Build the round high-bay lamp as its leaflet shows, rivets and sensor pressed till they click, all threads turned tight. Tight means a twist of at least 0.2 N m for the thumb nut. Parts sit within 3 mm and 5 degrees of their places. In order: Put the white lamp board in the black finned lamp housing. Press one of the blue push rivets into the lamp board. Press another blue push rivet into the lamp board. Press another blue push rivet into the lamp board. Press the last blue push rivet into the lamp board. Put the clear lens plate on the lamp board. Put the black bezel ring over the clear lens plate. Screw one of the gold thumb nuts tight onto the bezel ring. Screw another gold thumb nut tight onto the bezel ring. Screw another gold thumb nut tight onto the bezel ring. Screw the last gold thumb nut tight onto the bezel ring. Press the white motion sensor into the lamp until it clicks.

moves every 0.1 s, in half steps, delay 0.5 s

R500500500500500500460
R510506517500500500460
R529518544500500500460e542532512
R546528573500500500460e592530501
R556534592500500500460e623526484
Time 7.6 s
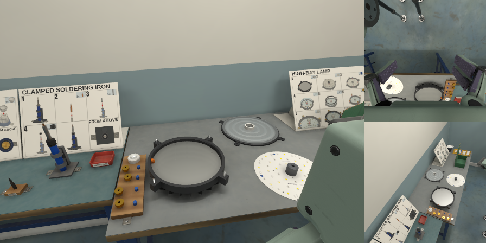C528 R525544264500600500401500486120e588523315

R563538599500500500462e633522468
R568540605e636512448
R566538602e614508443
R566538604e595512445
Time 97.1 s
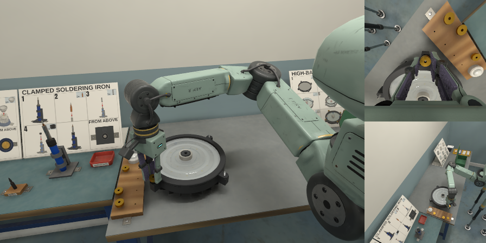C528 R475595354500600500427500568024e558538390

R500498502500616500500e500498500
R500498502500620500500e498500500
R500498502502618500500e500500500
R500498502502618500500e500496498
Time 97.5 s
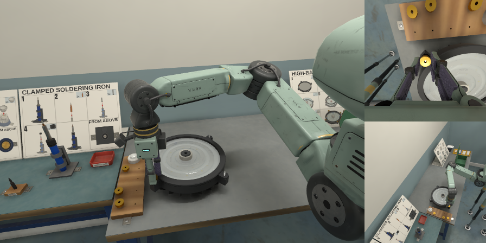C528 R475595354500600500507500600024e558538390

R500498502500618500500e499496498
R500498502500616500500e500500500
R500498502500616500500e498500500
R500498500500618498500e501488496
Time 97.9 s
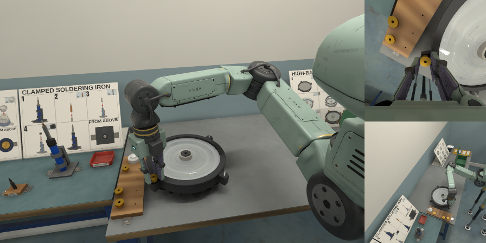C528 R475595354500600500582500558024e558538390

R500498500500592498500
R500498500500542500500
R500498500500512500500
hold
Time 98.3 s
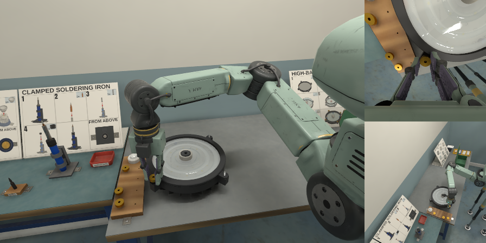C528 R475595354500600500596500473024e558538390

hold
hold
hold
R500496500
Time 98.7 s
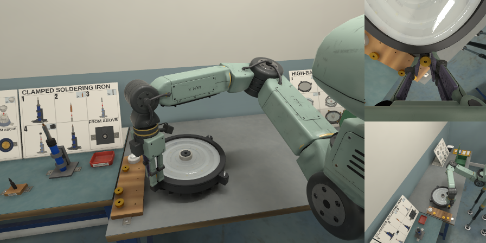C528 R475595354500600500570500428024e558536389

hold
hold
R500496500500500500510
R500496500500500500508
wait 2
R500502500500492500500
R500502500500476500500
R500502500500448500500
R500500500500416500500
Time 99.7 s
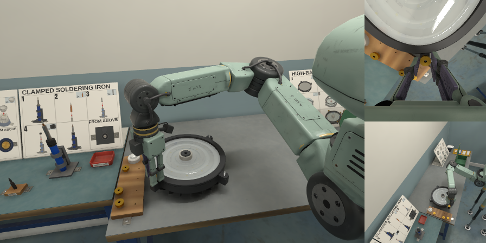C528 R475595354500600500569500428030e558535389

R502500499500394500500e493540513
R500502500500386500500
R500502500500384500500
R500500500500388500500
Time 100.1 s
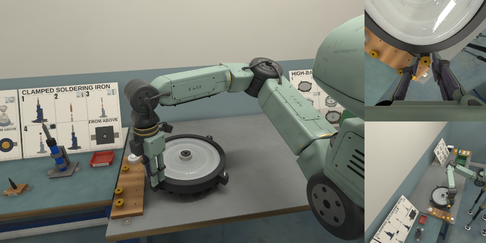C528 R475595354500600500575500434032e558536389

R500500498500386500500
R500500500500386500500e494510501
R500500500500386500500e500500500
R500500500500386500500
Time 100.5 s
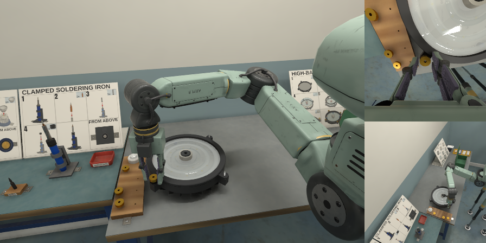C528 R475595354500600500600500491032e557544392

R500500500500384500500e500500500
R500500500500388500500e502498500
R500500500500386500500e500506502
R500500500500386500500e502492499
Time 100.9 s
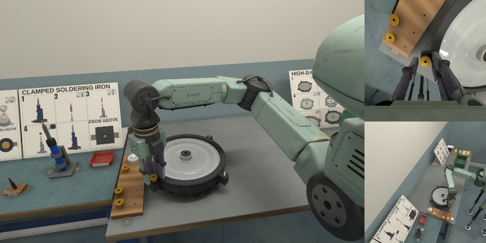C528 R475595354500600500572500570032e555548393

R500500500500384500500
R500498500500388500500e500508502
R500500500500388500500e502492499
R500502500500386500500
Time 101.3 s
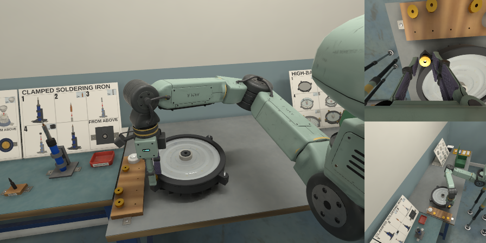C528 R475595354500600500483500599032e555549393

R500500500500384500500e502494499
R500500500500386500500e500494498
R500498500500388500500
R500500500498386500500e500498500
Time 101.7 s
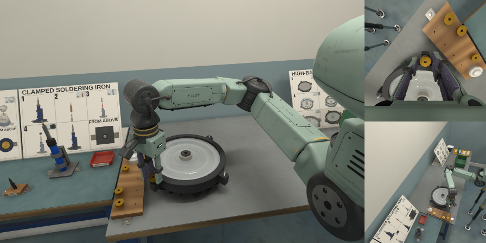C528 R475595354500600500414500551032e555550393

R500502502500386500500
R500500500500384500500
R500500498500410500487
R500500500500456500500
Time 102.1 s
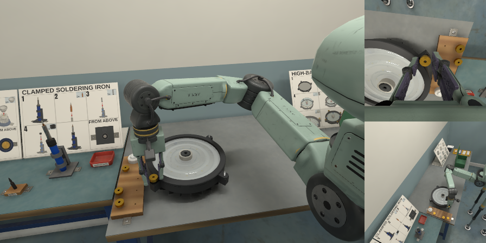C528 R475595354500600500405500468032e556548393

hold
hold
hold
R500500500500502500493
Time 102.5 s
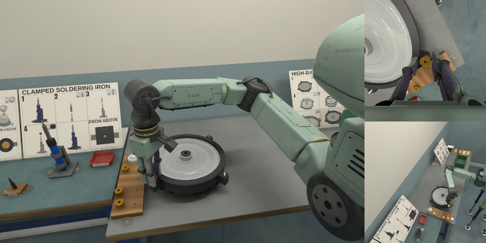C528 R475595354500600500462500407032e555551393

R500500500500528500504
R500500500500574500500
R500500500500604500500
R500500500500616500500
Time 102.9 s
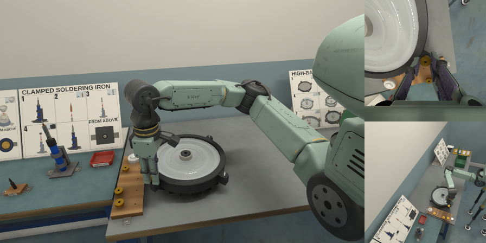C528 R475595354500600500481500402024e555552393

R500500500500618500500e509456490
R500500500500620500500
R500500500500620498500
R500500500500618498500
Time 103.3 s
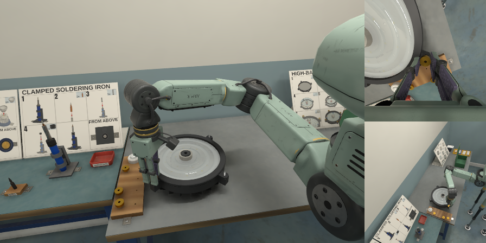C528 R475595354500600500456500410024e555550393

R500500500500618500500e501490496
R500500500500618500500e500502500
R500500500500618500500e498508501
R500500500500618500500
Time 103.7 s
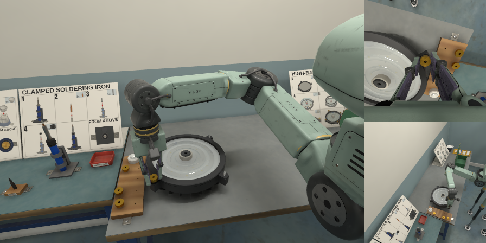C528 R475595354500600500403500477024e557542391

R500500500500616500500e498500500
R500500500500620500500e498500500
R500498500500618500500e498506501
R500498500500616500500e498500500
